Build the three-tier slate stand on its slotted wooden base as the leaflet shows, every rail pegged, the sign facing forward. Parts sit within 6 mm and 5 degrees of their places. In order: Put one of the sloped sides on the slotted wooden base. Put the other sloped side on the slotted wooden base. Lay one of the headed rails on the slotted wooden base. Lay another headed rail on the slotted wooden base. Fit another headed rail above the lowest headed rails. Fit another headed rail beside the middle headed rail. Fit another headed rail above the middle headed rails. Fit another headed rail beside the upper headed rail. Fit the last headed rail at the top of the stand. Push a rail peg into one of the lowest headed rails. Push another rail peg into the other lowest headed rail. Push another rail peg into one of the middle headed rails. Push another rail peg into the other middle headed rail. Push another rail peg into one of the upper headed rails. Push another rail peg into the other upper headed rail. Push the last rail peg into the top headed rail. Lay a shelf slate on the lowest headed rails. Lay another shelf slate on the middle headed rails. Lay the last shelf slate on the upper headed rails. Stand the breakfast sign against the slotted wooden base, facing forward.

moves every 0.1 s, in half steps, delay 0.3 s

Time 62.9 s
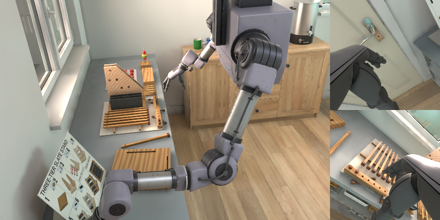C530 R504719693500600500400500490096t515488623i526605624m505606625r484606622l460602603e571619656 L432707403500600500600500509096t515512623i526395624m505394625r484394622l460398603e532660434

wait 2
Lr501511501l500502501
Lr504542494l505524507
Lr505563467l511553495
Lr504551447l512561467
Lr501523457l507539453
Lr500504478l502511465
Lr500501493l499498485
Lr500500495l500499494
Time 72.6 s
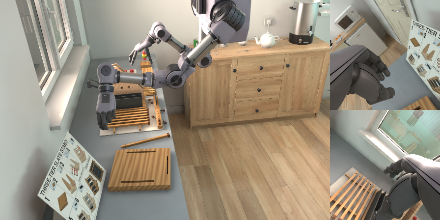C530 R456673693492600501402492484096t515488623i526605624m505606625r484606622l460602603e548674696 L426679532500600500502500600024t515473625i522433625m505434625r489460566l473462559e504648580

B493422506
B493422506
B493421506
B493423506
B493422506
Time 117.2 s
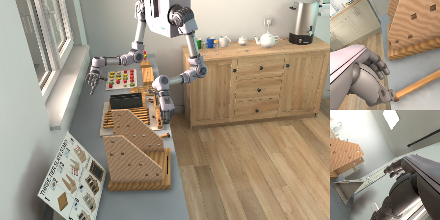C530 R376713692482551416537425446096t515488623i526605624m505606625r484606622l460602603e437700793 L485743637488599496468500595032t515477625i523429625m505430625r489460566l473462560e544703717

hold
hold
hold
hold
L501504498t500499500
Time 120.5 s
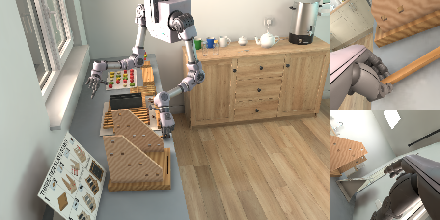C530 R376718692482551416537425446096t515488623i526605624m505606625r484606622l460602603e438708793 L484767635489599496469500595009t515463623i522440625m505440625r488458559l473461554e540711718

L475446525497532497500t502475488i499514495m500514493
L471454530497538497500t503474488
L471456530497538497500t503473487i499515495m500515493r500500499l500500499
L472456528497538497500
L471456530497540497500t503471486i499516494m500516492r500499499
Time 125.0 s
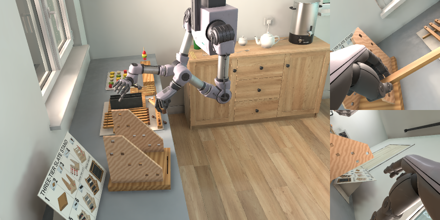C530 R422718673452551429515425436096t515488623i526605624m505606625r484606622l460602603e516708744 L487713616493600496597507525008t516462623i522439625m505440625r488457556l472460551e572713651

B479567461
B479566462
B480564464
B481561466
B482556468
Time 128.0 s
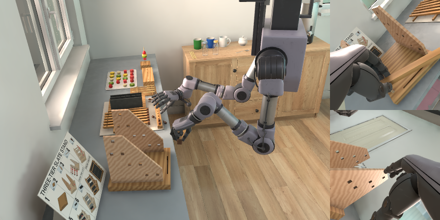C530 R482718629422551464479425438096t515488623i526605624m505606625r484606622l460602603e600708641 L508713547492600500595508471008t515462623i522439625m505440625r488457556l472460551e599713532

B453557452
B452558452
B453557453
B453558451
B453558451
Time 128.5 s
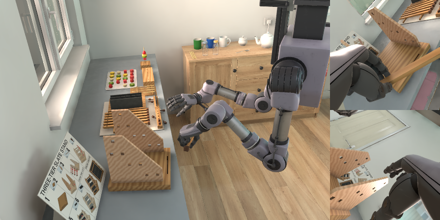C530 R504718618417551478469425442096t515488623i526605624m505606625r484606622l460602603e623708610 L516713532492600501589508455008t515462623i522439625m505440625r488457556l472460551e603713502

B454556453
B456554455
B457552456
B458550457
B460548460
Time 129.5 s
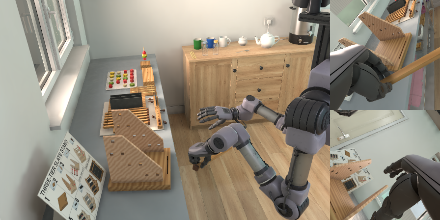C530 R541719584414551506452425455096t515488623i526605624m505606625r484606622l460602603e651708538 L525713499493600504569507428008t515462623i522439625m505440625r488457556l472460551e597713442

B480523480
B484518484
B488513489
B493508493
B497504497
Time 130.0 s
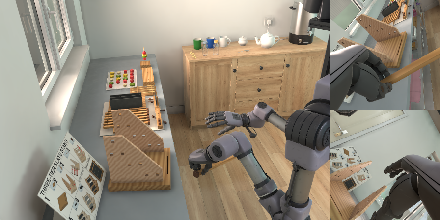C530 R550719572415551514448425460096t515488623i526605624m505606625r484606622l460602603e654708516 L525713489493600504562507422008t515462623i522439625m505440625r488457556l472460551e591713426

hold
hold
hold
hold
B501501500
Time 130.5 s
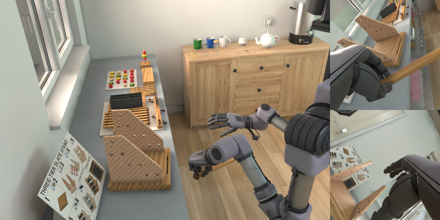C530 R552719569416551516447425462096t515488623i526605624m505606625r484606622l460602603e654708510 L525713487494600505560508421008t515462623i522439625m505440625r488457556l472460551e590713422

B505508496
B512518491
B517525487
B515522489
B507511494
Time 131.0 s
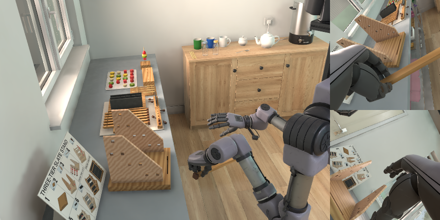C530 R551719570416552517446425462096t515488623i526605624m505606625r484606622l460602603e653708510 L523713488494600505560507420008t515462623i522439625m505440625r488457556l472460551e588713422

hold
hold
hold
hold
hold
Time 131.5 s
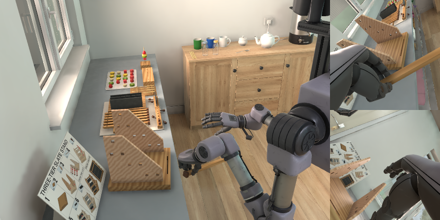C530 R545719572416552519445425463096t515488623i526605624m505606625r484606622l460602603e645708509 L515713490494600505558507419008t515462623i522439625m505440625r488457556l472460551e578713423

hold
hold
L497502497
L489510485503492499500
L475522469503484497500
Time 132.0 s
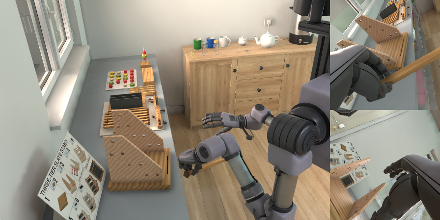C530 R545719572416551519445425463096t515488623i526605624m505606625r484606622l460602603e646708509 L515713490494600505558508419008t515462623i522439625m505440625r488457556l472460551e578713423

L459538450506476496500
L448548440506470496500
L441552437506466496500
L439552442508466497500
L435552447508466495500
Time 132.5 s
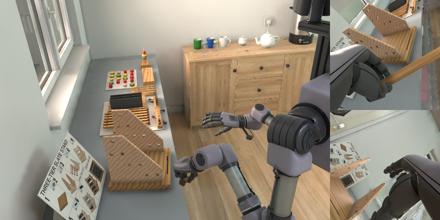C530 R545718572416551519445425463096t515488623i526605624m505606625r484606622l460602603e646708509 L509719483495600507568508427008t515462623i522439625m505440625r488457556l472460551e571711408

L432552448508466495500
L429552456508464497500
L428552460508464497500t503470485m500518490
L428552464508466497500
L423552466506466496500
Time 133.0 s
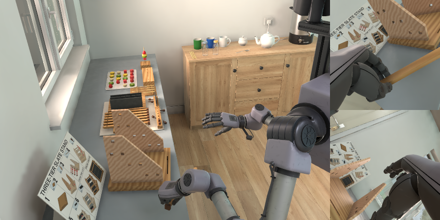C530 R545719571416551519446425463096t515488623i526605624m505606625r484606622l460602603e646708509 L492733468497599512588508452008t515462623i522439625m505440625r488457556l472460551e554696379

L421550472506466496500
L421548476506466496500
L438538483505474498500
L455528489504482500500
L477514498502490501500
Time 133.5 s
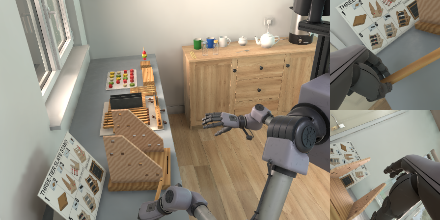C530 R545719572416551519445425463096t515488623i526605624m505606625r484606622l460602603e646708509 L471746459497598517598506482008t515462623i522439625m505440625r488457556l472460551e547694380

hold
hold
hold
L502500511502500501500
L502500522
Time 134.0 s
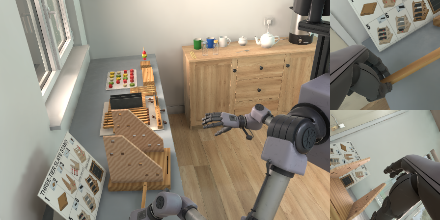C530 R545719572416551519445425463096t515488623i526605624m505606625r484606622l460602603e646708509 L463751457496598519600506494008t515462623i522439625m505440625r488457556l472460551e545696385

L504500529504500501500
L504498529
L503498527504500501500
L501500524
L501500515
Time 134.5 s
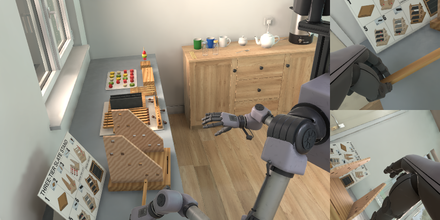C530 R545719572416551519445425463096t515488623i526605624m505606625r484606622l460602603e646708509 L464751462495598520600506494008t515462623i522439625m505440625r488457556l472460551e546699389

hold
hold
hold
L501500509
L500498517502502501500
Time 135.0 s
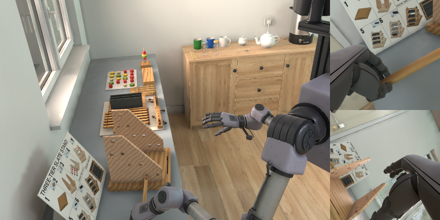C530 R545719572416551519445425463096t515488623i526605624m505606625r484606622l460602603e646708509 L464751466495597522600507494008t515462623i522439625m505440625r488457556l472460551e548702394

L498498521
L500500517
hold
L500500504
hold
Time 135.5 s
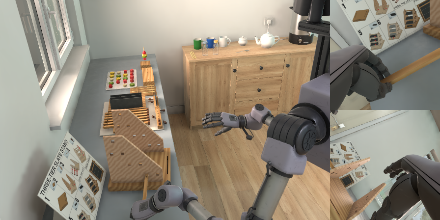C530 R545719572416551519445425463096t515488623i526605624m505606625r484606622l460602603e646708509 L464751469494597522600507493008t515462623i522439625m505440625r488457556l472460551e548703396

hold
L501500524
L502500552
L502500580
L502500595
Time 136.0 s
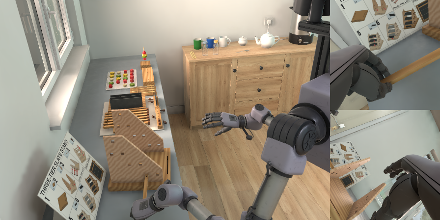C530 R545719571416551519445425463096t515488623i526605624m505606625r484606622l460602603e646708509 L464751470494597522600507493008t515463623i522439625m505440625r488457556l472460551e548703398

L503500600
L503500600
L503500600
L502498601
L501498597
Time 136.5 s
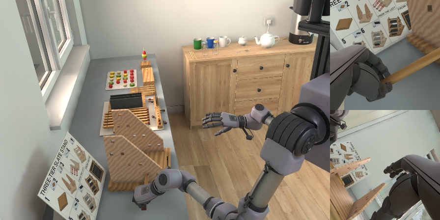C530 R545719572416551519445425463096t515488623i526605624m505606625r484606622l460602603e646708509 L464752493495597522600507494008t515462623i522439625m505440625r488457556l472460551e551709421

L502500595
L502500578
L502500556
L500500528
L501500509
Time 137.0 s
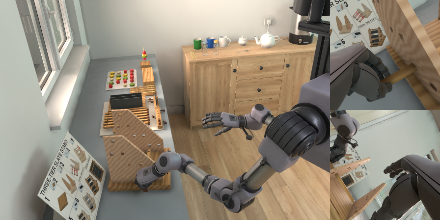C530 R545719572416551519445425463096t515488623i526605624m505606625r484606622l460602603e646708509 L465752519495597522600507493008t515463623i522439625m505440625r488457556l472460551e552706448

hold
hold
hold
L500500506
L499500515
L499498519
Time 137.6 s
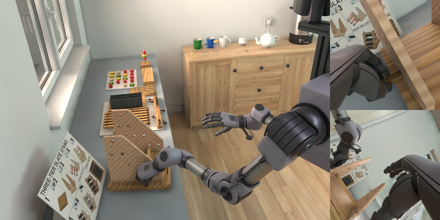C530 R545719571416551519445425463096t515488623i526605624m505606625r484606622l460602603e646708509 L465751524494597522600507494008t515462623i522439625m505440625r488457556l472460551e551703455

L502500518
L501500515
L501500515
L500500511
hold
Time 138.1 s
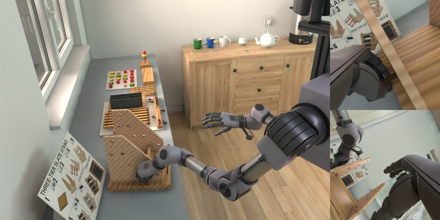C530 R545719572416551519445425463096t515488623i526605624m505606625r484606622l460602603e646708509 L465751528494597522600507493008t515463623i522439625m505440625r488457556l472460551e551702458

hold
hold
Lt502484494i499508497m500509496
Lt500499500i500501500m500501500
Lt500501500i500499500m500499500
hold
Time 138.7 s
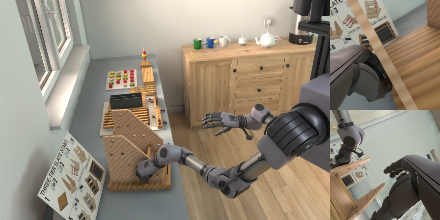C530 R545719572416551519445425463096t515488623i526605624m505606625r484606622l460602603e646708509 L465751530494597522600507494008t515463623i522439625m505440625r488457556l472460551e550701460

Lt500500499i500499499m500499499
Li500499500m500499500
Lt500504500i500495500m500495500
Lt500511500i501492500m500491500r500502505l500501504
Lt500512501m500492500r500503506
Lt500508501m500496500r500503507l500501504
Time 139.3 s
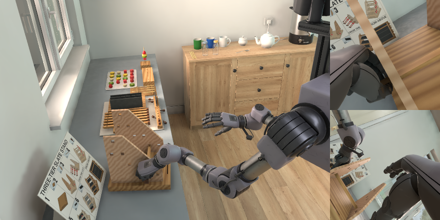C530 R545719572416551519445425463096t515488623i526605624m505606625r484606622l460602603e646708509 L465751530494597522600507494013t515465623i522437625m505438625r488457556l472460551e550701460

Lr500501506l500501504
Li500499501l500501504
Li500499501l500501504
Ll500501502
L500500489499500497500i500499500l500501501
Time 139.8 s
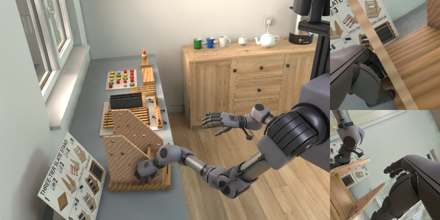C530 R545719572416551519445425463096t515488623i526605624m505606625r484606622l460602603e646708509 L465751530494597522600507494032t515477624i523430625m505430625r489460562l473461555e550701460

L499500470494496493500
L497502452490494492500i500500499
L496502443488494491500i500501499
L509502450490494492500i500501500
L528500472
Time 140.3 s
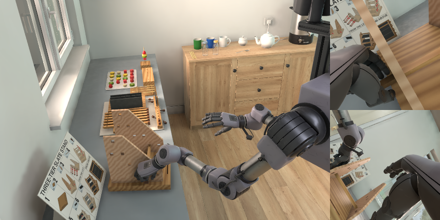C530 R545719572416551519445425463096t515488623i526605624m505606625r484606622l460602603e646708509 L465751527496598521600505495033t515477624i523428626m505430625r489460565l473462559e550701458

L534500500
L520500525
L505498536
L499498536
L502500529
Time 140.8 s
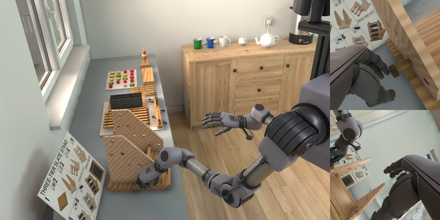C530 R545719571416551519445425463096t515488623i526605624m505606625r484606622l460602603e646708509 L469752517500599515600500498033t515477624i523429625m505430625r489460566l473462559e553704453

L502502522
L501500515
hold
L499500502
hold
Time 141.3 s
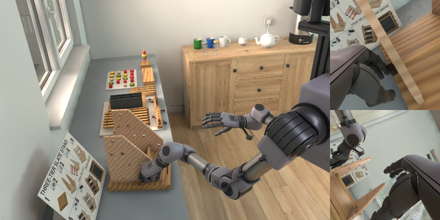C530 R545719572416551519445425463096t515488623i526605624m505606625r484606622l460602603e646708509 L470752525501599514600500498032t515477624i523429625m505430625r489460566l473462559e552701460

hold
L500488477
L501470453
L506446438498494499500
L514426441498486499500
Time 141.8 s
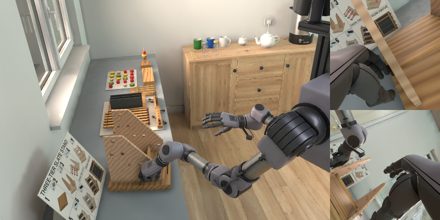C530 R545719571416551519445425463096t515488623i526605624m505606625r484606622l460602603e646708509 L470752526500599515600500498032t515477624i523429625m505430625r489460566l473462559e552701460

L529424447500476500500
L543428450500466500500
L549434455498462499500
L551432455498460499500
L549432455499458497500
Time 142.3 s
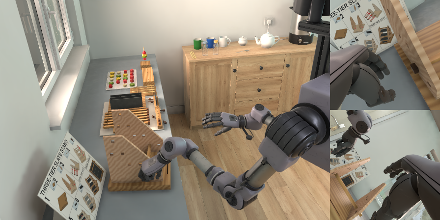C530 R545718572416551519446425463096t515488623i526605624m505606625r484606622l460602603e646708509 L473737512498599515600500508032t515477624i523429625m505430625r489460566l473462559e556706451

L548434454499460497500
L541444464498466499500
L532456474498474499500
L518476486498484499500
hold
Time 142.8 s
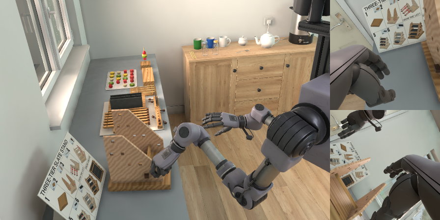C530 R545719572416551519445425463096t515488623i526605624m505606625r484606622l460602603e646708509 L485721501494599514592500539032t515477624i523429625m505430625r489460566l473462559e565707453

hold
L500500500
hold
B502498501
B505495502
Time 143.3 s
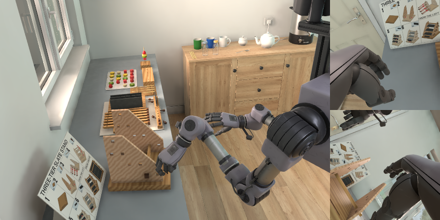C530 R545719572416551519445425463096t515488623i526605624m505606625r484606622l460602603e646708509 L490713496492599512585500553032t515477624i523429625m505430625r489460566l473462559e567707456

B509491504
B512488505
B516484507
B520480509
B524477511
